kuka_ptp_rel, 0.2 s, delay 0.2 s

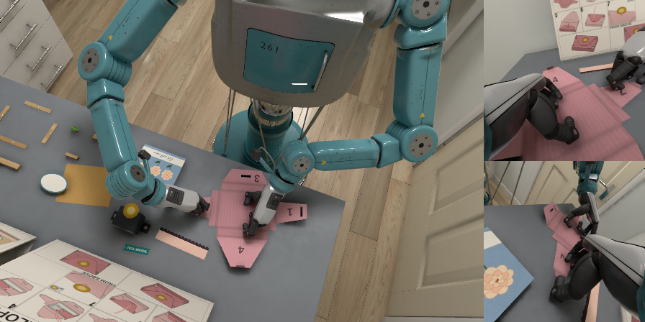R joints 52 39 -56 80 93 -67 -68, 483 -172 817, 0 5 -100, -1 100 5, 21, tips 16 21 107, 17 70 108, 6 44 75. L joints 46 23 -75 103 7 -61 99, 473 -26 819, 7 -50 -86, -99 -12 0, 28, tips 16 -17 106, 16 -77 108, 6 -44 74. Torso joints 310. Base. Camera 718 -29 1733, -40 -3 -92, -19 98 5

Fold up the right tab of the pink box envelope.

R: PTP_REL {A1 0.41, A2 0.59, A3 0.34, A4 0.63, A5 0.35, A6 -0.67, A7 0.39}
R: GRIP(6.3)
R: SET_thumb({thumb_x -0.1, thumb_y 4.0, thumb_z -0.1})
R: SET_index({index_x 0.9, index_y -4.3, index_z -1.6})
R: SET_middle({middle_x 0.0, middle_y 0.0, middle_z -1.0})
L: GRIP(30.2)
